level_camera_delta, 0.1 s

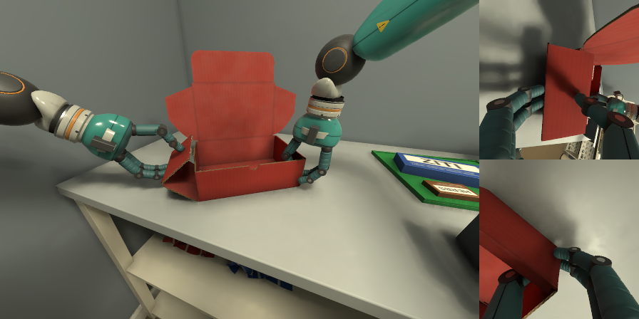R 149 214 322, -7 100 5, 83 9 -55, 4, tips 0 -19 147, 12 0 138, -12 5 145. L -159 169 324, 72 59 37, 58 -80 17, 46, tips 0 33 146, 12 -30 146, -12 -31 146. Base. Head 0 28. Camera 1067, 0 47 88, 100 0 0

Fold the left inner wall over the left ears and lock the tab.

R501505499499500500496t500508498i500491495m500500500 L518492505497500511498t500499500i500500500m500501501 B500500500
